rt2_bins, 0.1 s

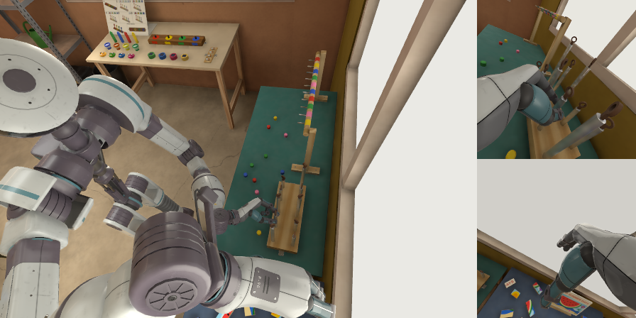R 710 -264 745, 0 0 -100, 100 0 0, 119, tips 21 -14 152, 30 130 154, 6 130 155. L 634 73 156, 86 -7 -50, -8 -100 0, 3, tips 22 -41 154, 24 -75 155, 9 -55 93. Base. Camera 717 -313 1253, -24 50 -83, 96 26 -13

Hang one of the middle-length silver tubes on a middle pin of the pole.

0 128 128 128 128 128 128 0 128 128 128 128 128 128 128 128 128 128 128 128 128 128 128 255 128 129 127 127 127 127 128 128 128 128 128 128
